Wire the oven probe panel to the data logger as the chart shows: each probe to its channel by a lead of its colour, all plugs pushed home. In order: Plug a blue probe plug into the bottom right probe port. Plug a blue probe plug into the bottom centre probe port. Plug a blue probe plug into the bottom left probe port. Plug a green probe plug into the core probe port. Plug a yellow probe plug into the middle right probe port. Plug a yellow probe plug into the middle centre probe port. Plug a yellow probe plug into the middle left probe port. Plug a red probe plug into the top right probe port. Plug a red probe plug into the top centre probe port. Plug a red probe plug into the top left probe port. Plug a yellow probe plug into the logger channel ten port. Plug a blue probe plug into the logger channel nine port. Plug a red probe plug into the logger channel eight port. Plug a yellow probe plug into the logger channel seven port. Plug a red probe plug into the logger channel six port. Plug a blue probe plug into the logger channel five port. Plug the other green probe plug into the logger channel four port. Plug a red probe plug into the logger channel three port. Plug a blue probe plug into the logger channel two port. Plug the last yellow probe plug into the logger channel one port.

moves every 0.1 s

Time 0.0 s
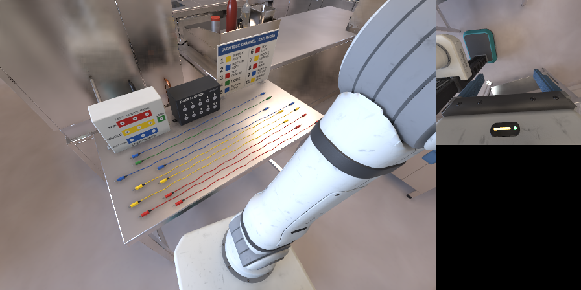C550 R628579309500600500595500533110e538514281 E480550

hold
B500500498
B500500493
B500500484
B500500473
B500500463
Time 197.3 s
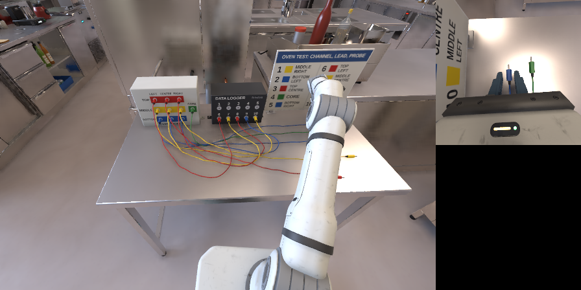C546 R638642431551586505510500400025e573569345 E503546

R501514501
R500510500
R500504499500500500500
R500501499
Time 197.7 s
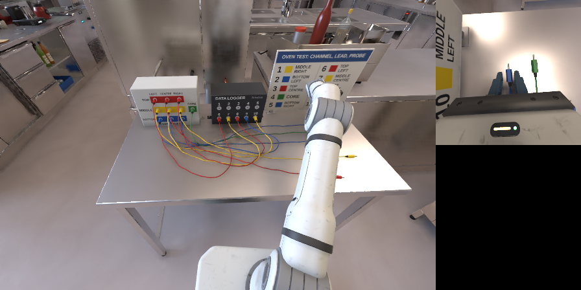C546 R639646431551586505509500400024e573572346 E503546

hold
hold
R500501500500500500476
hold
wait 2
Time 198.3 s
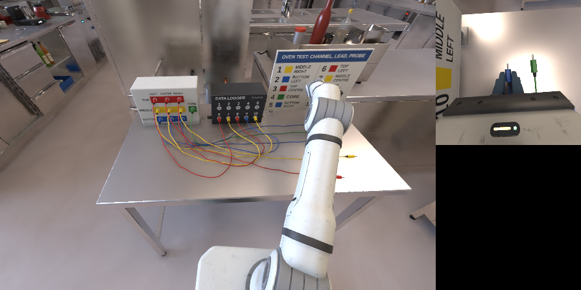C546 R639646431551586504509500400013e573571346 E503546

hold
hold
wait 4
R497489500500498500500
R492477499500495500500
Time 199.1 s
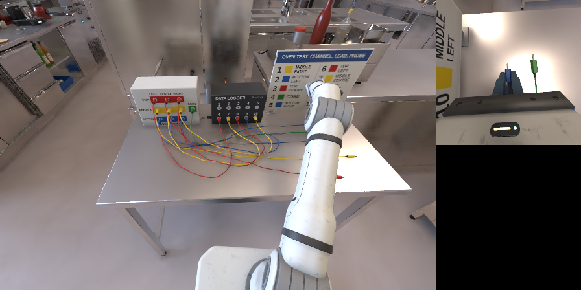C546 R638645431551586505510500400013e572570345 E503546

R482470496500491500500
R473473494500487500500
R466475493500483500500
R463476491500482501500
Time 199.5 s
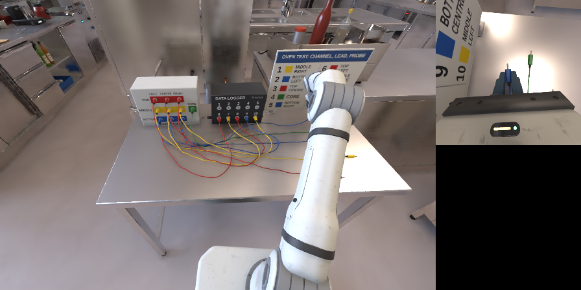C546 R628633429549586515528500404013e566555337 E503546

R462476490500481501500
R461477490500481500500
R460479490500482500500
R460481490500482501500
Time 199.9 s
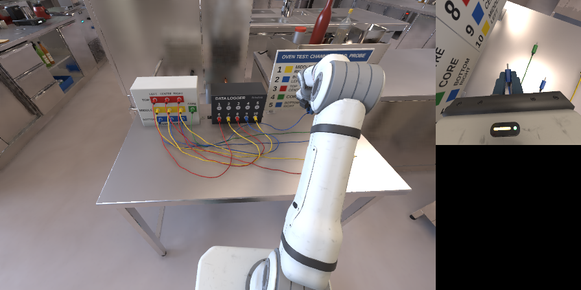C546 R611623426543586528554500416013e558540326 E503546

R461484490500481501500
R461486490500481500500
R460489490500481500500
R460492490500481500500
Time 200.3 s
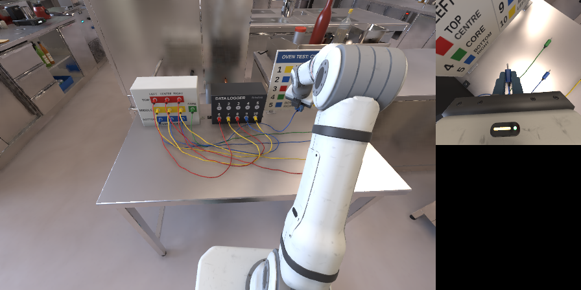C546 R594617422534586539575500434013e552531315 E503546

R460495490500481500500
R460498490499482500500
R460501490499482501500
R460503490500481501500
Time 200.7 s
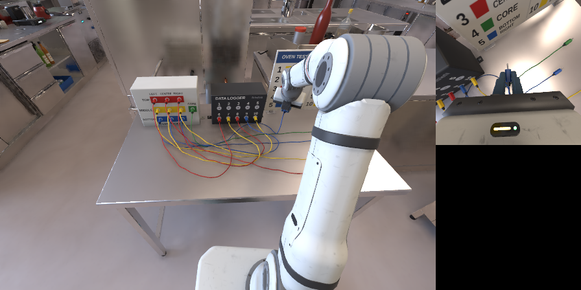C546 R576616418522586546590500457013e547526308 E503546

R460505489500481500500
R460505489500481500500
R462506492500481500500
R467505496500482500500
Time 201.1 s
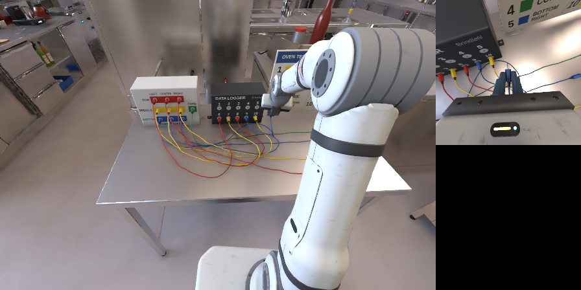C546 R559618414508586551599500485013e543523303 E503546

R473507504500486501500
R480508513500490501500
R489508520500493500500
R495506523500495500500
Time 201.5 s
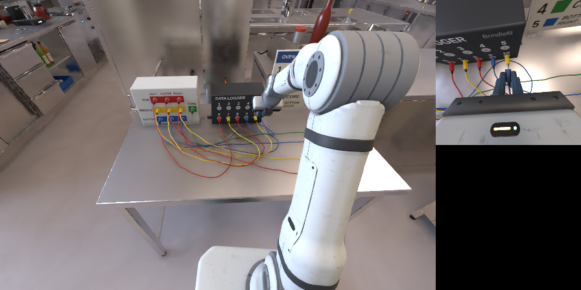C546 R550622419499586551600500501013e542525307 E503546

R499503520
R500501515
R500499507
hold
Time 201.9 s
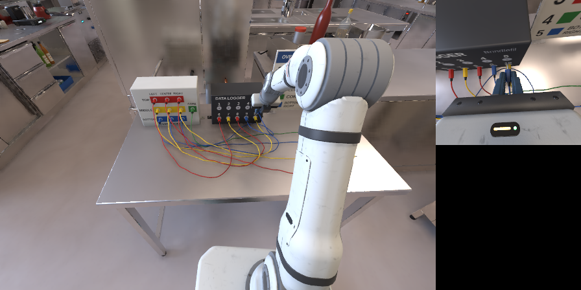C546 R550623425498586551600500503013e543528313 E503546

R500499500
hold
hold
R500499503
R500499507
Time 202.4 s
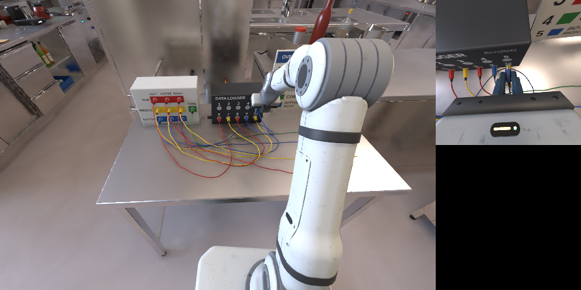C546 R550622426498586551600500503013e543528313 E503546

R500499509
R499500509
R499500509
R500500511
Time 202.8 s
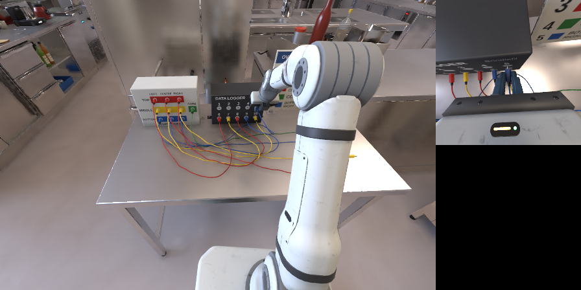C546 R550622429498586551600500503013e543530316 E503546

R500499512
R500500513
R500500511
R500499509
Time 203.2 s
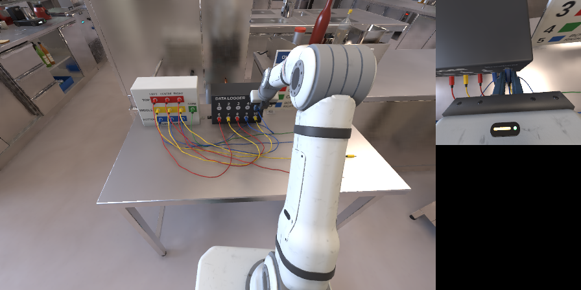C546 R550622432498587549600500503013e543531319 E503546

hold
hold
R500500505
R500500501
R500500500
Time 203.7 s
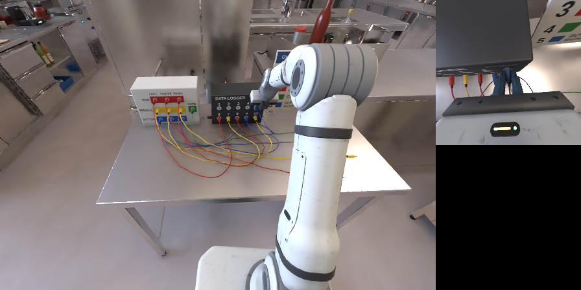C546 R550623431498586550600500503013e543531317 E503546

hold
R500499500
hold
R500499500501500500512
R500499501
R500499502
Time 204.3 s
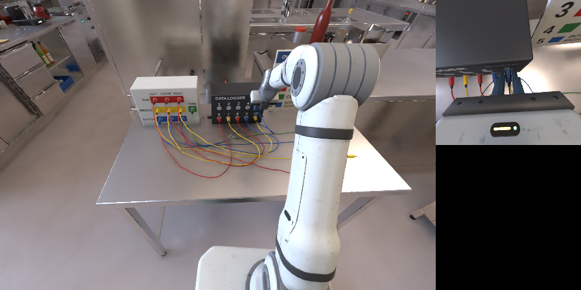C546 R550622431498586552600500503020e543531317 E503546

hold
hold
hold
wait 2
R502493490
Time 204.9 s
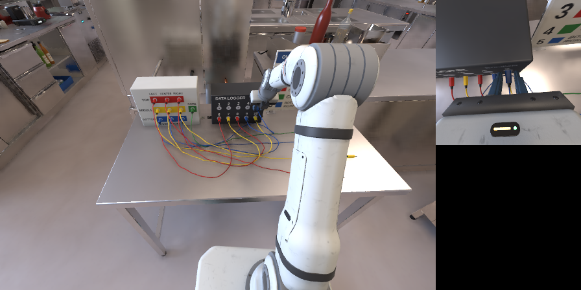C546 R550622431498586552600500503025e543531317 E503546

R506487482500501500500
R515488484500506500500
R525496491499513500500
R532502497499517500500
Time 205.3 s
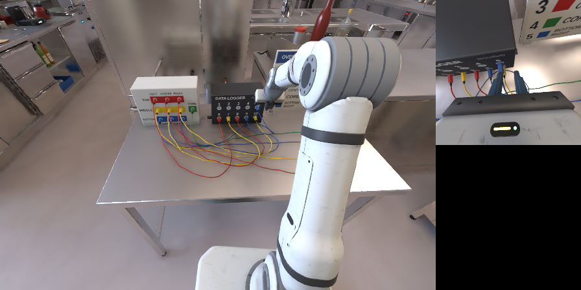C546 R556619425503586551600500494025e544527312 E503546

R536504498500518500500
R538504499500518500500
R538505499500519500500
R538504498500519500500
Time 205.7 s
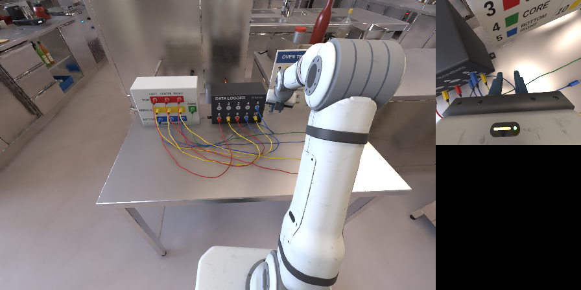C546 R572620424516586549594501467025e547529313 E503546

R537504498500519500500
R537505498500519500500
R537505498500518499500
R538505497500518499500
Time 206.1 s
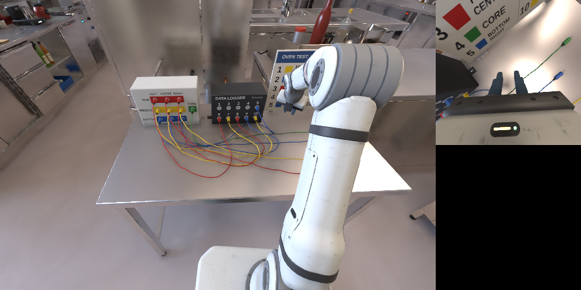C546 R588623423529586542582501442025e551531317 E503546

R537504497500519500500
R537504497500519500500
R536504498500519500500
R537505498500518500500
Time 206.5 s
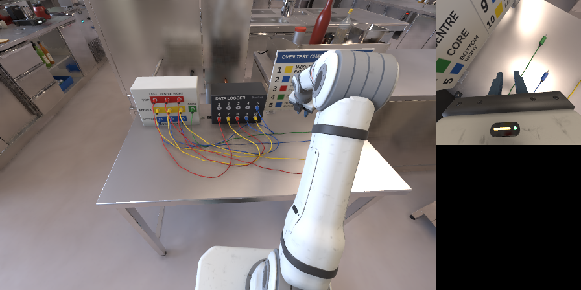C546 R604625422539586532562501422025e556535321 E503546

R537505497499518500500
R536505497499519500500
R536504497500519499500
R536505497500518499500
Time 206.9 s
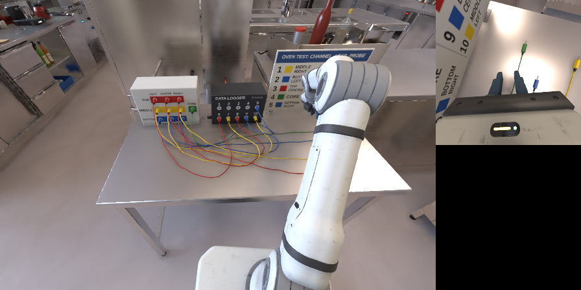C546 R620627420547586519538500408025e562542327 E503546

R536505496500518500500
R534505497500518500500
R532505497500518500500
R527507497500516500500
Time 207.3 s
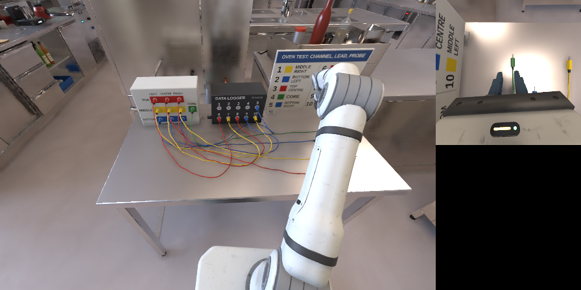C546 R634629419550586506512500401025e569551333 E503546

R523510497500514499500
R516514498500511499500
R511517499500508500500
R506512499500504500500
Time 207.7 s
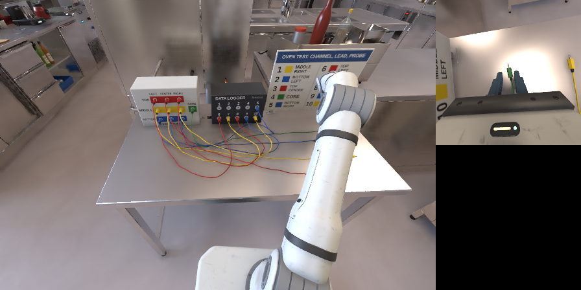C546 R641634417550586498496500400025e573559338 E503546

hold
hold
hold
hold
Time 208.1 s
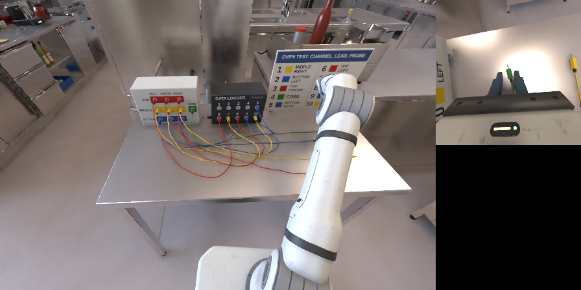C546 R642636417551586497494500400025e574560338 E503546

R501505500500497500500
R503510500500493500500
R504513499500491500500
R503514499500491500500
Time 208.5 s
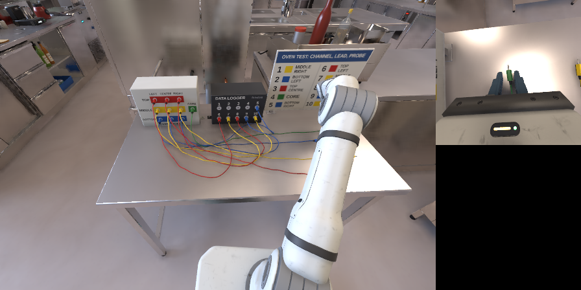C546 R644640417551586502504500400025e574559337 E503546

R501515500500494500500
R501516500
R501512500
R500506499
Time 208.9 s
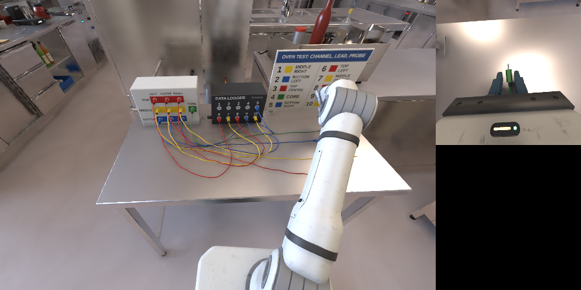C546 R644646417551586504507500400025e575560338 E503546

hold
R500501500
R500501500500500500476
hold
hold
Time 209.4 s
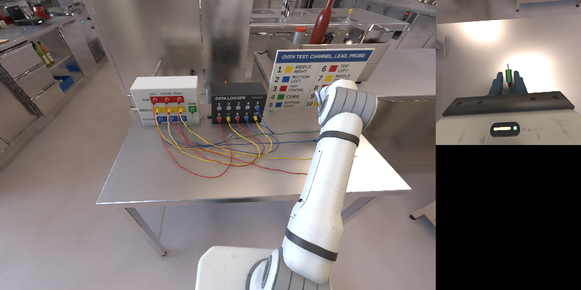C546 R644646417551586503508500400019e575560338 E503546

hold
hold
hold
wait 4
R496489500501498500500
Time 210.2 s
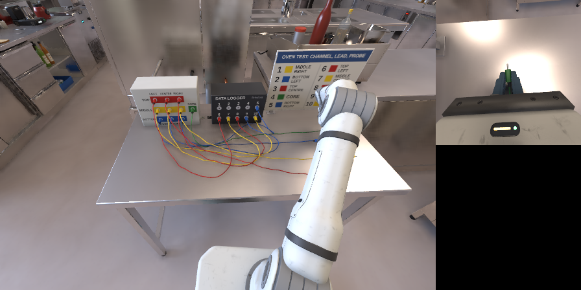C546 R644646417551586504508500400013e575560338 E503546

R490477500501495500500
R479471499500490500500
R469473498499486500500
R460475498500483500500
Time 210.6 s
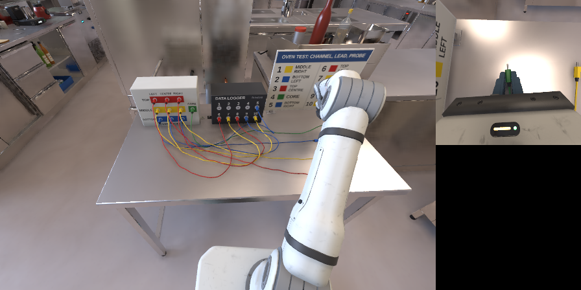C546 R636636417550586511521500402013e570550332 E503546

R455476496500482501500
R453476496500481501500
R453477497500481500500
R453478497500481500500
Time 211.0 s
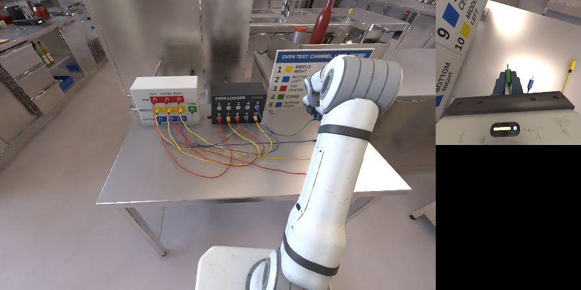C546 R616626416545586525548500412013e559537322 E503546

R453481496500481500500
R453484496500481501500
R453486496500481501500
R452489497500481500500
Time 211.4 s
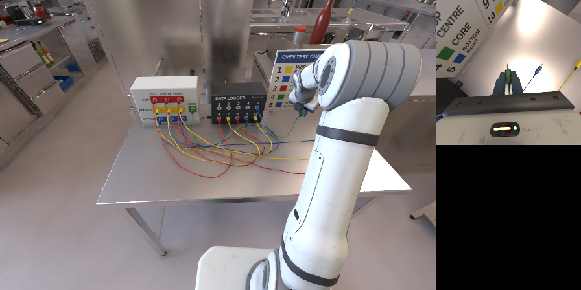C546 R595618415536586536570501429013e551528312 E503546

R452492497500481500500
R452496496500481500500
R453498496500481500500
R452501496500481501500
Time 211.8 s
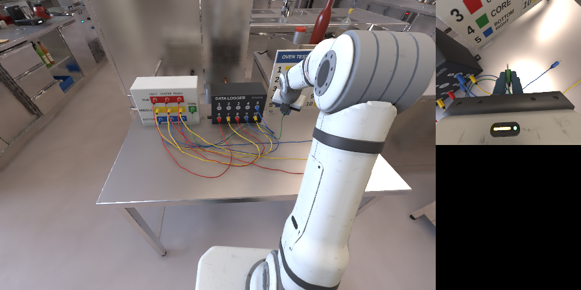C546 R575616414525585545588500452013e545524305 E503546

R452504496499481501500
R452505495500481500500
R452505496500481500500
R455505497500481500500
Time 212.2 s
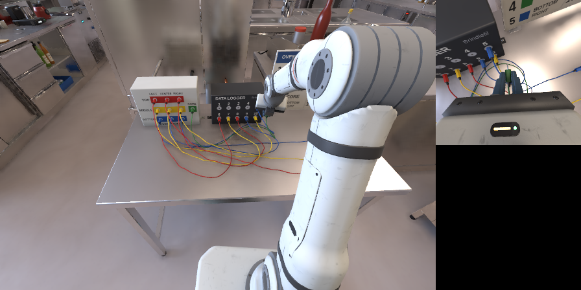C546 R554618413512586550598500478013e541522301 E503546

R460506500500482501500
R469507508500486501500
R478507516500490500500
R488507522500493500500
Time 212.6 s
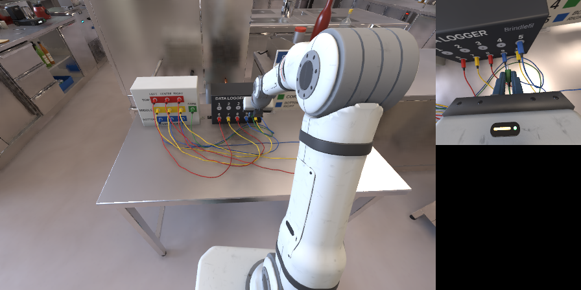C546 R540621416500586551600500499013e538524305 E503546

R495507523500495501500
R498504520
R499501515
R499499507
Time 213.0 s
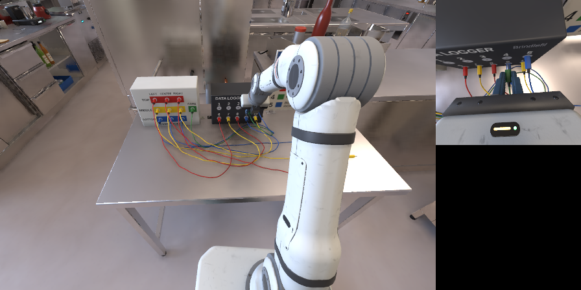C546 R538623424497586551600501504013e538527312 E503546

R500500502
hold
hold
hold
R500499503
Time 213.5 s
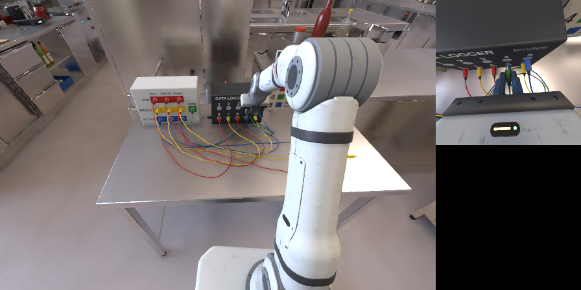C546 R538623425497586551600501504013e538528313 E503546

R500499507
R499500509
R499500509
R500500509
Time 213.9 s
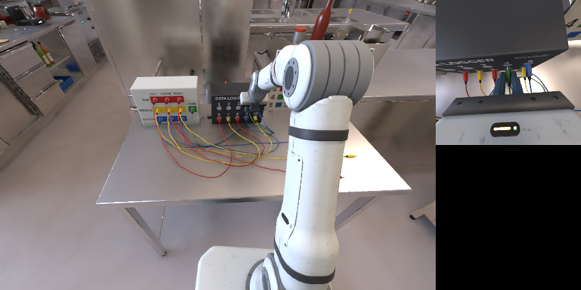C546 R538623429498586551600501504013e538529315 E503546

R500500511
R500500512
R500500513
hold
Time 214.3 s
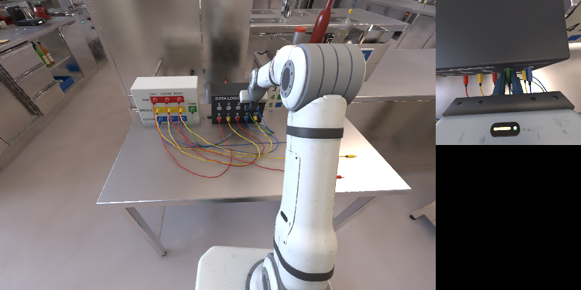C546 R538622431497587550600501504013e538531318 E503546

R500500508
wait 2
R500500504
R500500501
R500500500
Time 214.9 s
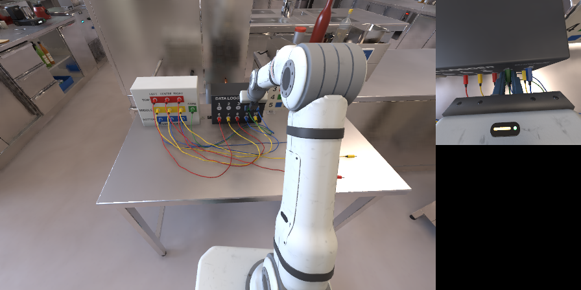C546 R538623431498586550600501504013e538530317 E503546

hold
hold
R500500501500500499512
R500500502
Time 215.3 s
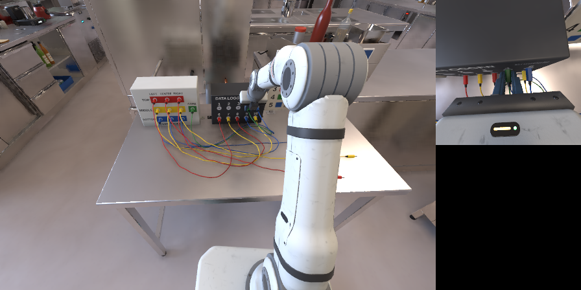C546 R538623431498586551600500504013e538530317 E503546

hold
hold
hold
hold
hold
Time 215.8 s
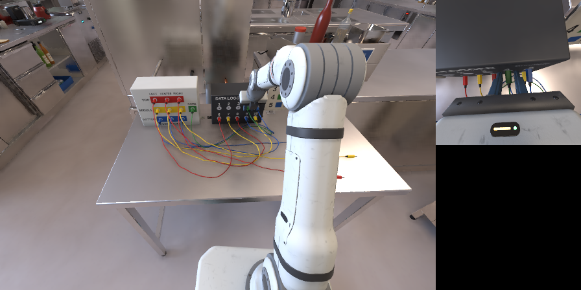C546 R538623431498586551600500504025e538531317 E503546

R502493490
R504487480500501500500
R511487475501506501500
R519495475500512501500
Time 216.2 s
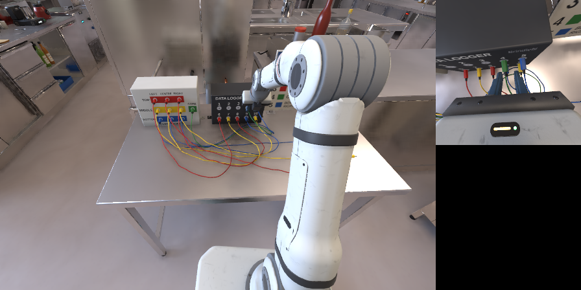C546 R541619423501586552600501498025e539527311 E503546

R525502475499516500500
R528503473500518500500
R530504472500519500500
R530504472499519500500
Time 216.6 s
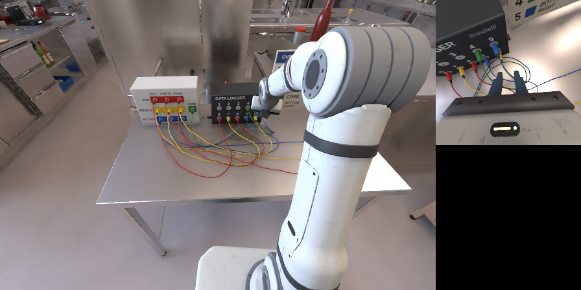C546 R552620413512586550597501475025e540523302 E503546

R529504473499519500500
R530504473500519499500
R530505472500519499500
R529505472500519500500
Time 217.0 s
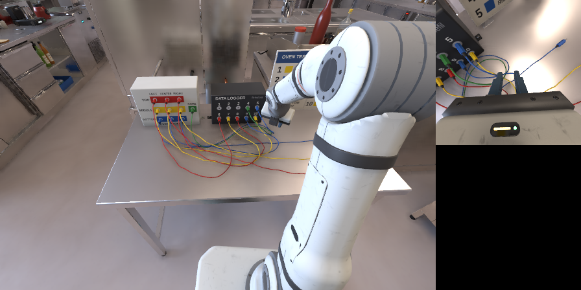C546 R566622399528586544584500446025e541520296 E503546

R529504472499519500500
R529504472499519500500
R529504471500519500500
R528504471500518500500
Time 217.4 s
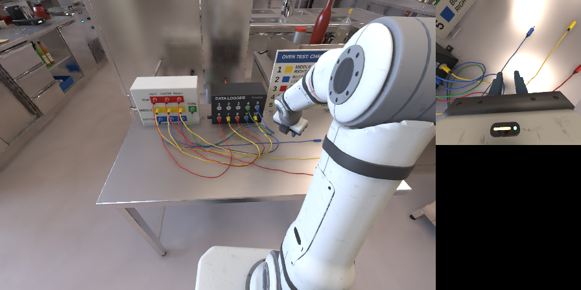C546 R578624387538586534566501425025e542519292 E503546

R528504471500518500500
R528505472499519500500
R529505471499519500500
R529504471500519500500
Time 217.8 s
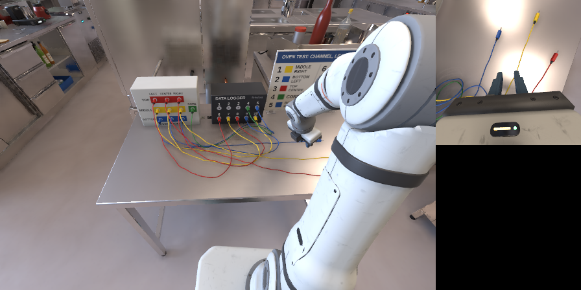C546 R590626374546586522543501410025e544518289 E503546

R528504471500519500500
R527504471499519500500
R527504471499518500500
R527504471500518499500
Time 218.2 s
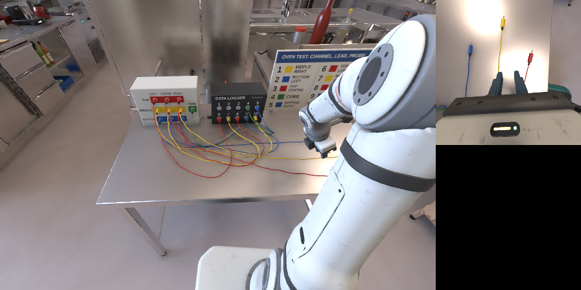C546 R602628361550586509516501401025e547518288 E503546

R526505472500519499500
R524506474499518500500
R522507478499516500500
R518509482500514500500
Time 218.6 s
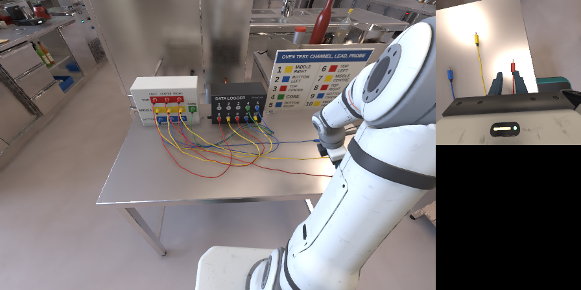C546 R612631350550586496491500400025e550519289 E503546

R513514489500511500500
R508516495500508500500
R504511498500505500500
hold
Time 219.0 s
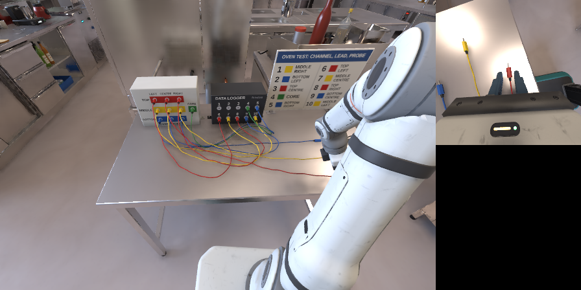C546 R615636348549586490480500402025e554521293 E503546

hold
R500500500
hold
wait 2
R503507500499498500500
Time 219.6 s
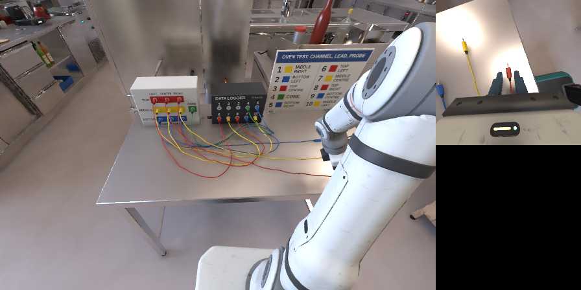C546 R615636348549586490480500402025e554521293 E503546

R506513500500496500500
R506516500500496500500
R504515499500497500500
R503515500
